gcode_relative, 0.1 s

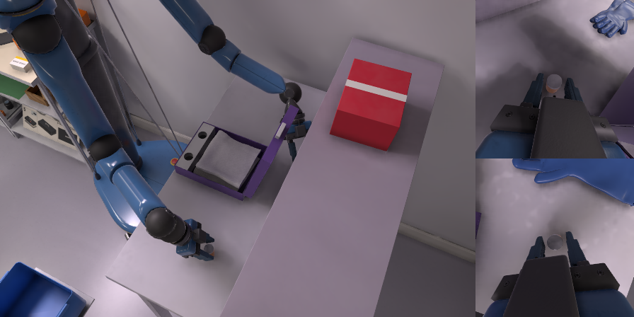R 615 -384 45, 44 21 -87, 43 -90 0, 44. L 755 36 46, 51 -60 -61, -77 -64 0, 44. Base. Camera 883 -717 1195, -24 48 -84, 90 44 -1

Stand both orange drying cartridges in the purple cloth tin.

T1 G91 G1 X0.5 Y0.4 Z-0.2
T2 G91 G1 X0.4 Y-0.8 Z-0.1
